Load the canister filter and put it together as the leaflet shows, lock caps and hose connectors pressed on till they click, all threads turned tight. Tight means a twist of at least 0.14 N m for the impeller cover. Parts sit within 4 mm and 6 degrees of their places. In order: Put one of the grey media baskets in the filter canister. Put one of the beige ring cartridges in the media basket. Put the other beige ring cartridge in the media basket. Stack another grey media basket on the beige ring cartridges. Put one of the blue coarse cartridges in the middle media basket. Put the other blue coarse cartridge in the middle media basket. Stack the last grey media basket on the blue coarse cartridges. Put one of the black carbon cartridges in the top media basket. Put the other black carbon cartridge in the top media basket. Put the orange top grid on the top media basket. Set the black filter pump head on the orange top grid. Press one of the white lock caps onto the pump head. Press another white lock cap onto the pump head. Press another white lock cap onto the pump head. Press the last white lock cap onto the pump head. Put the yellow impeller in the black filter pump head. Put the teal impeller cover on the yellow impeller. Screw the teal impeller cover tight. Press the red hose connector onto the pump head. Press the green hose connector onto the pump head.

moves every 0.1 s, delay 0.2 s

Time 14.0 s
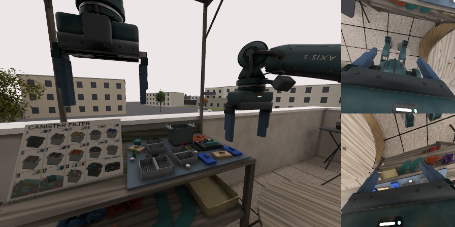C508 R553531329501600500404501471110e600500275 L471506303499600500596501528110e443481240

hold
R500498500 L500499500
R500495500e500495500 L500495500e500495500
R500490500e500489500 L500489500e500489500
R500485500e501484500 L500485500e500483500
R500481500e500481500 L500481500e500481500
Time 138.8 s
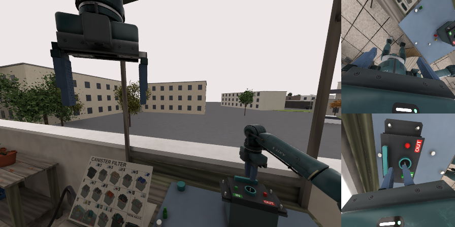C508 R591593366501600501507501400024e609563300 L471505303499600500596501528110e443481240

R485524450499456501500
R487536455499461501500
R489545461499466501500
R490550466499470501500
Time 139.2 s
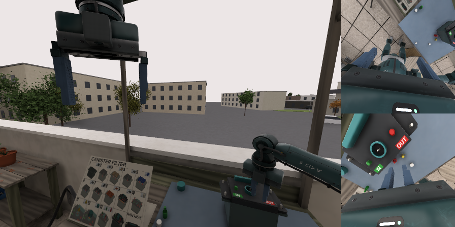C508 R584600344501600501568500426024e621558283 L471505303499600500596501528110e443482240

R490552468499472500500
R491552469500473500500
R492549470500474501500
R493541475500478501500
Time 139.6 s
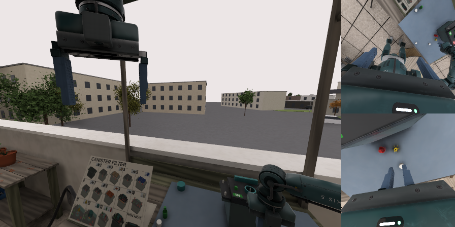C508 R580622329501600501594499465024e626554273 L471505303499600500596501528110e443482240

R494530482500484500500
R497516490500492500500
hold
hold
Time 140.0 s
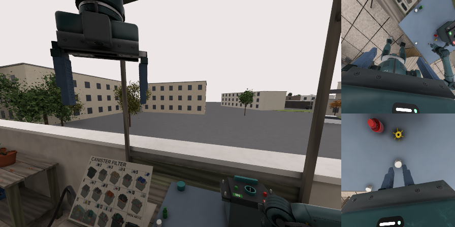C508 R577638319501600501600499494024e626554271 L471505303499600500596501528110e443481240

R500500501500500500500
R500502501500500500515
R500513500
R500525500
R500526500
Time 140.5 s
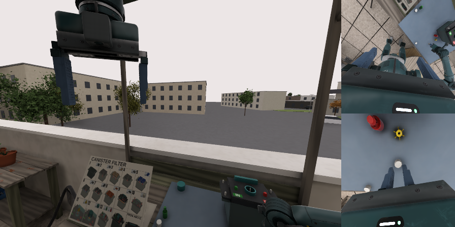C508 R577639319500600501600500495026e626554271 L471505303499600500596501528110e443481240

R500520500
R501510500
R500503500
hold
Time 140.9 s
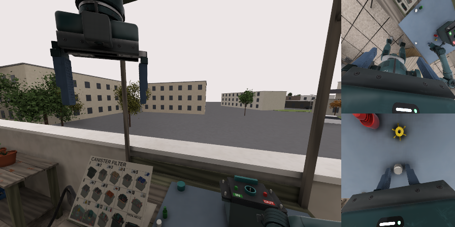C508 R577649319500600501600500495039e625558274 L471505303499600500596501528110e443481240

hold
R500500500500500500461
hold
hold
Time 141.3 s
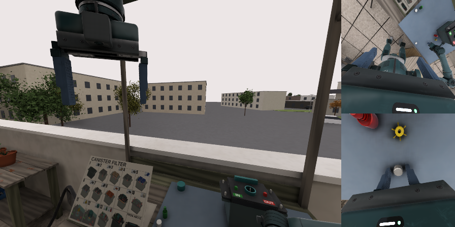C508 R577650319500600501600500495038e625558275 L471505303499600500596501528110e443481240

hold
hold
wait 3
R501489501500499500500
R503476502500497500500
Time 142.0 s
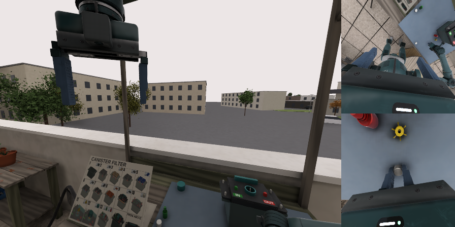C508 R577650319500600501600500495022e625558275 L471505303499600500596501528110e443481240

R507463507500492500500
R513454512500486500500
R519450517499479500500
R523450521499475500500
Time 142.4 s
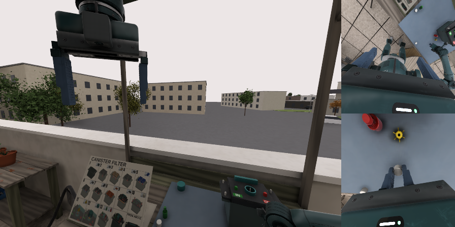C508 R578640321500600501600500501022e626554272 L471505303499600500596501528110e443481240

R525451523500473500500
R526452523500472500500
R526452523500471500500
R527457525500469500500
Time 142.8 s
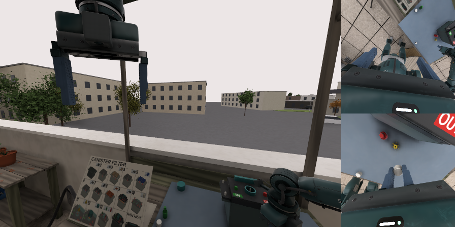C508 R588618329500600501593500536022e627549267 L471505303499600500596501528110e443481240

R532476529500464499500
R535496532500461499500
R531510529501466500500
R524515521501474500500
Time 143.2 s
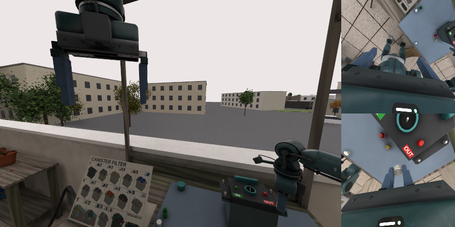C508 R601600341500600500566500575022e626551271 L471505303499600500596501528110e443482240

R513511511501485499500
R504505504
hold
hold
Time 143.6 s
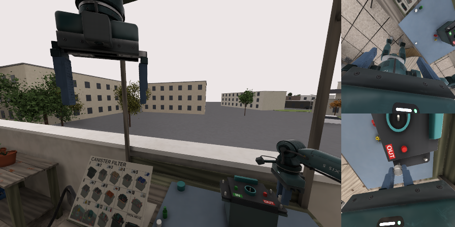C508 R612604350500600500532500595022e624556276 L471505303499600500596501528110e443481240

R500505500
R500509500
R500511500
R500511500
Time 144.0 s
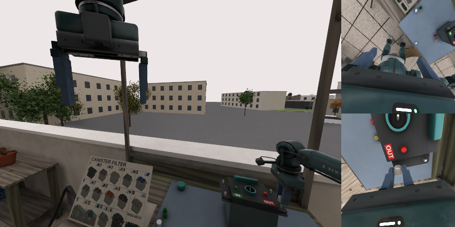C508 R612605350501600500531499595022e624556276 L471505303499600500596501528110e443482240

R500512500
R500513499
R500514500
R500515500
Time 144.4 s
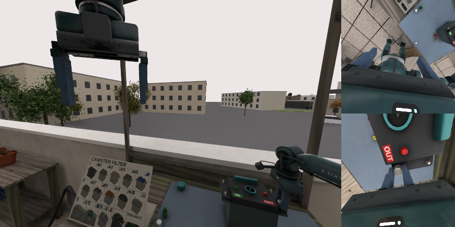C508 R612610350501600500531499595022e624556276 L471505303499600500596501528110e443482240

R500516500
R500515500
R500512500
R500507500
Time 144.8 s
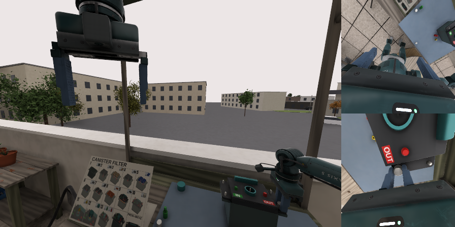C507 R612612351501600502532498595022e625556277 L471505303499600500596500528110e443482241

R500502500
R500499500
R500498500
hold
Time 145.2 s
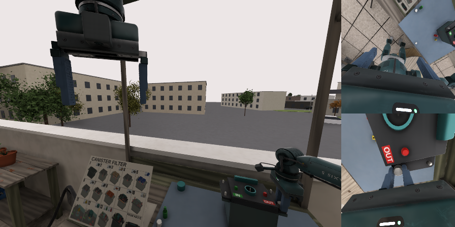C508 R612611350501600501532499595022e625556276 L471505303499600500596501528110e443482240

hold
R500498500499500500511
hold
R500498500
hold
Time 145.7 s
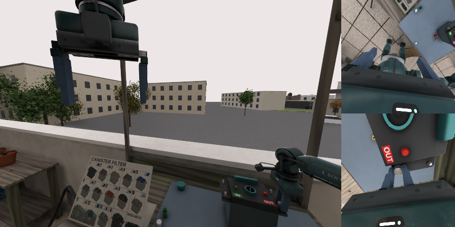C508 R612611350501600501532499595023e624556276 L471505303499600500596501528110e443482240

hold
hold
R499481500500499500506
R496464498500497500500
R483463489500489500500
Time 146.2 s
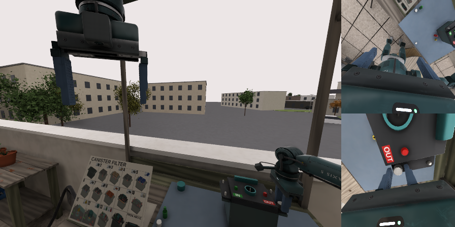C508 R612611350501600500532500595033e624556276 L471505303499600500596501528110e443482240

R469473479500479500500
R460493472500471500500
R455513469500467500500
R454525469499467500500
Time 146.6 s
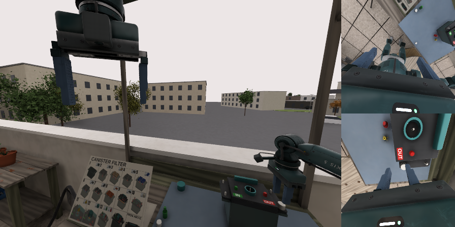C508 R604597345501600500515500599039e625554274 L471505303499600500596501528110e443481240

R455530469499468501500
R455532470499468501500
R455533470500468500500
R455533470500468501500
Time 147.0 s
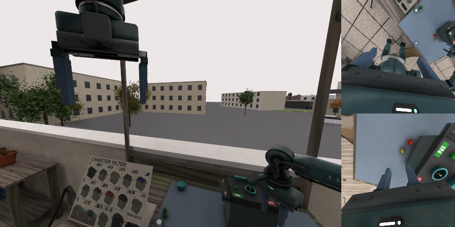C508 R584605332501600500465500594039e626551270 L471505303499600500596501528110e443482240

R456532470499469501500
R456531470500469500500
R456531470500469500500e488528525
R456531470500469501500
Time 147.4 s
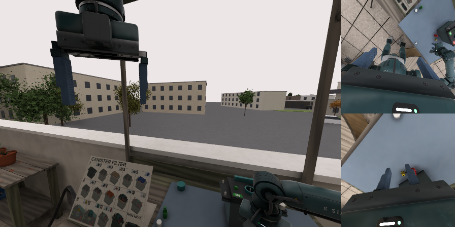C508 R564620319501600500425501566039e625557276 L471505303499600500596501528110e443482240

R458530473500470501500
R465526476499475500500
R474518482500481500500
R486509490500490500500
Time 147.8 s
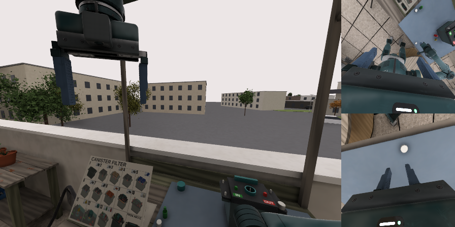C508 R545634306500600500403500524039e617572288 L471505303499600500596501528110e443482240

R496503497500497500500
hold
hold
R500514500
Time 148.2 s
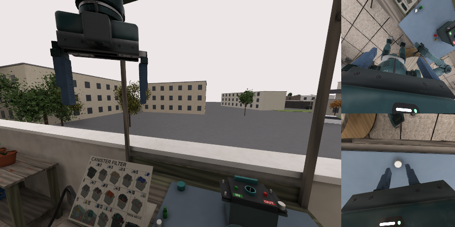C508 R537639301500600500400500506039e611579292 L471505303499600500596501528110e443482240

R500526500
R500526500
R500519500
R500510500
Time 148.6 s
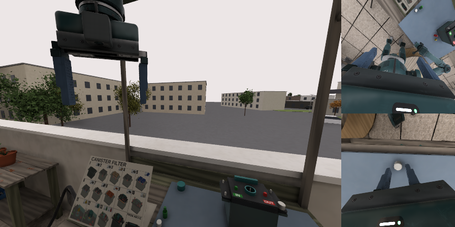C508 R537644301500600500400500506039e611581291 L471505303499600500596501528110e443482240

hold
hold
R500500500
R500500500500500500461
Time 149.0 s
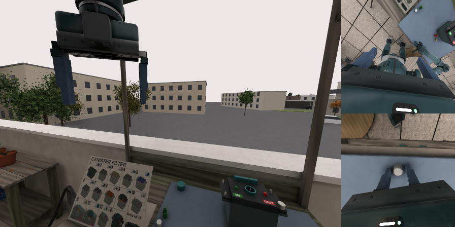C508 R537650301500600500400500506039e610583291 L471505303499600500596501528110e443481240

hold
hold
hold
hold
hold
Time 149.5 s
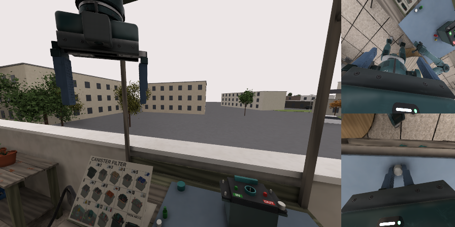C508 R537650301500600500400500506022e610583291 L471505303499600500596501528110e443482240

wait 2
R506488503500505500500
R514476507500512500500
R527476513500524500500
R538482518500534500500
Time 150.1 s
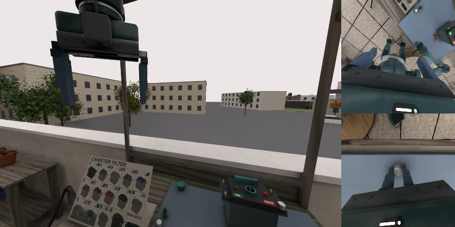C508 R539646301500600500401500511021e611582290 L471505303499600500596501528110e443482240

R542487521500537500500
R543490521500538500500
R542491521500538500500
R540492520500536500500
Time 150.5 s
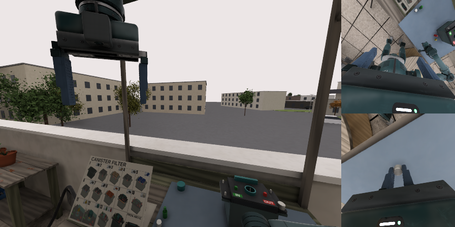C508 R556638309500600500419500558021e621567282 L471505303499600500596501528110e443482240

R533494516500529500500
R524495512500521500500
R513497506500511499500
R504499502
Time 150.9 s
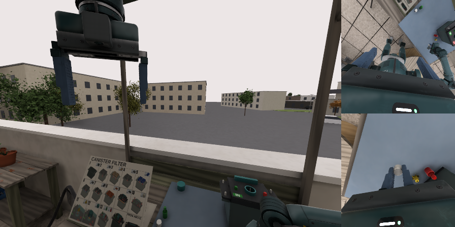C508 R572635317500600500456500590021e626555273 L471505303499600500596501528110e443482240

R500500500501500500500
hold
hold
B500500501
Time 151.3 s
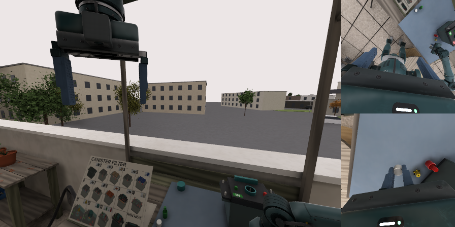C508 R574634318500600501462499593021e626553271 L471505303499600500596501528110e443482240

B500500509
B500500525
B500500541
B500500554
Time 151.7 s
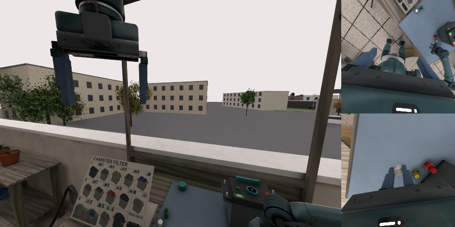C508 R574635318500600501462499593021e626553270 L471505303499600500596501528110e443482241

B500499562
B499499565
B499499562
R500500500 B500500553
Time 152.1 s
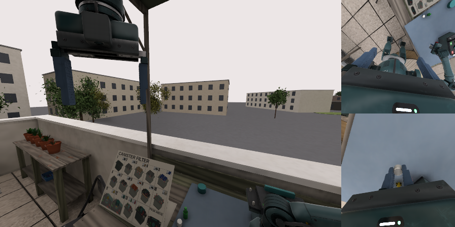C508 R574635318501600501462500593021e627553268 L471505303499600500596501528110e443481242

B500500540
B500500525
hold
hold
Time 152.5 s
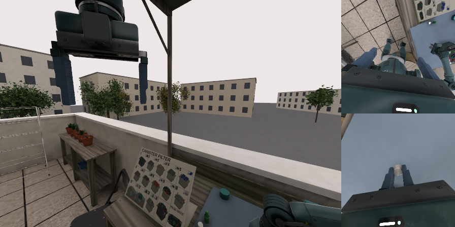C508 R574635318501600501462500593021e627553270 L471505303499600500596501528110e443481241

hold
hold
hold
R506492503500505500500
R513483507500512500500
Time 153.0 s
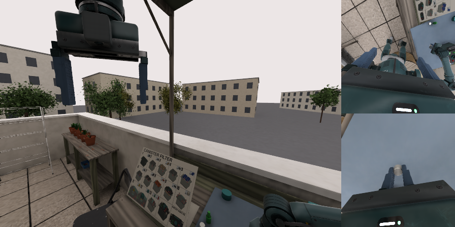C508 R574635318500600501462499593021e626553271 L471505303499600500596501528110e443481240

R522472512500519500500
R530462516500526500500
R535456518500530500500
R536456519499532500500
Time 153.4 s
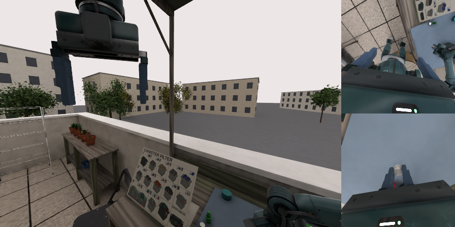C508 R580627321501600501478499598021e627549268 L471505303499600500596501528110e443482240

R539460521499534500500
R541467522500535500500
R537483520500532499500
R529497516500526499500
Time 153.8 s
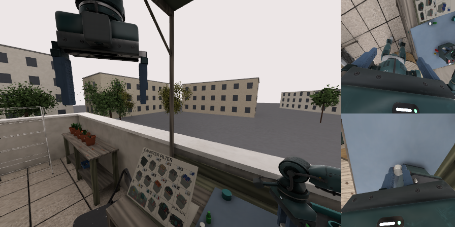C508 R596608330501600500528500596021e627543263 L471505303499600500596501528110e443482240

R517503509500515499500
hold
R500500500
hold
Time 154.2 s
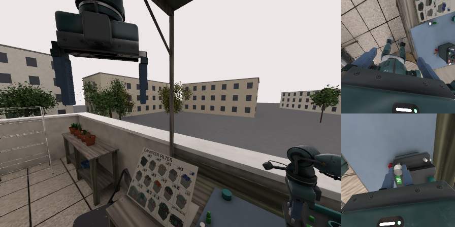C508 R609604336501600500562500578021e627544264 L471505303499600500596501528110e443481240

R500501500
R500505500
R500509500
R499510500
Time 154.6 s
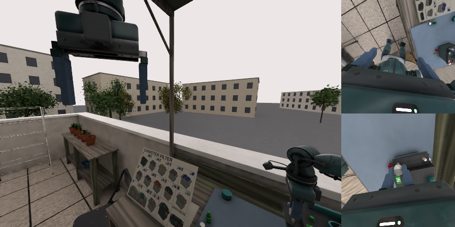C508 R609604336501600500562499578021e627544264 L471505303499600500596501528110e443481240

R499511500500500501500
R500512500
R500514500
R500514500
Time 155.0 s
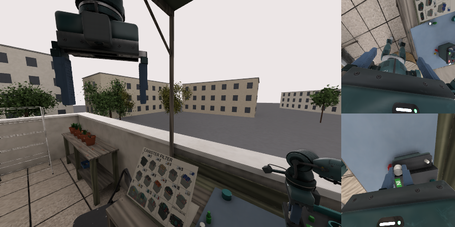C508 R609609336501600500562500578021e627545265 L471505303499600500596501528110e443481240

R500515500
R500516500
hold
R499511500
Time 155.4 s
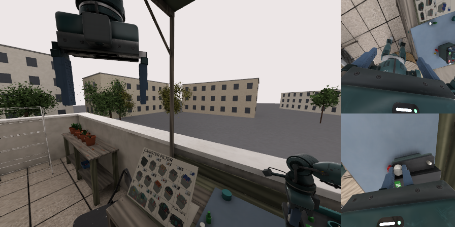C508 R610611337501600501562498578021e628545266 L471505303499600500596500528110e443482241

R499507500
R499502500
R499498500
R499497500
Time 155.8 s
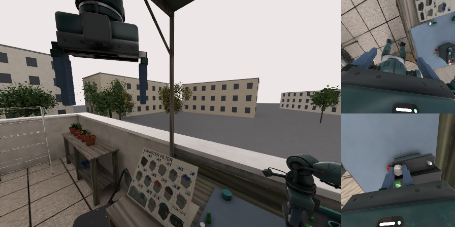C508 R609611337501600501562499578021e627545265 L471505303499600500596501528110e443482241

hold
hold
R499497500500500500511
hold
R500498500
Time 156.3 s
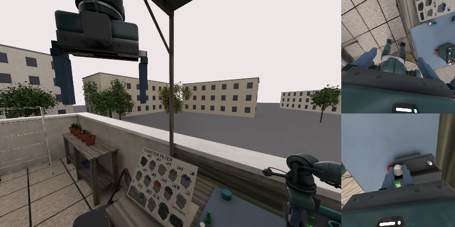C508 R609611336501600500562499578021e627544264 L471505303499600500596501528110e443482240

hold
hold
hold
hold
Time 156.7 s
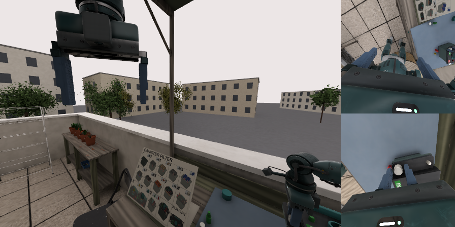C508 R609610336501600500562499578032e627545265 L471505303499600500596501528110e443482240

R499482500500500500506
R496465501499504500500
R484468505499518499500
R470483510498531499500
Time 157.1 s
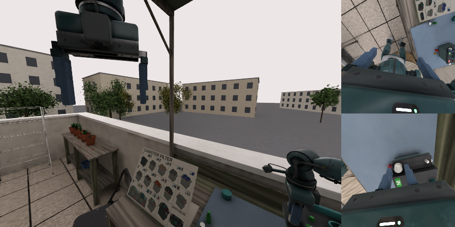C508 R609605336501600500563499578038e627544264 L471505303499600500596501528110e443482240

R461502513497540499500
R458518514497545498500
R456524514497546499500e485532535
R456524514497546500500e482529532
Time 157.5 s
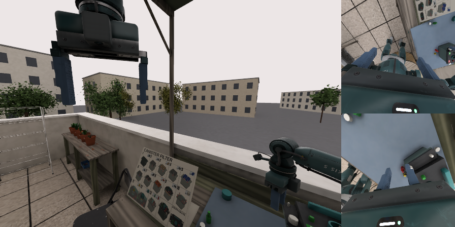C508 R595601341501600497592500538038e625553273 L471505303499600500596501528110e443481240

R456525514497547500500
R455527513497547500500
R455526514497546501500
R455525515498546502500
